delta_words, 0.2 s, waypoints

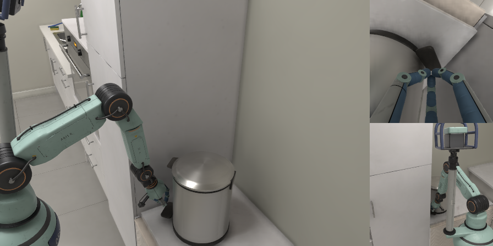R -80 1056 1122, 32 91 27, -36 -14 92, 4, tips 0 -10 146, 8 5 147, -8 5 147. Camera 1154, 1 50 87, 100 -1 0

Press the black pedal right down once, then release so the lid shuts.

R right 1 tipaway 0 open 1t500500500i500500500m500500500
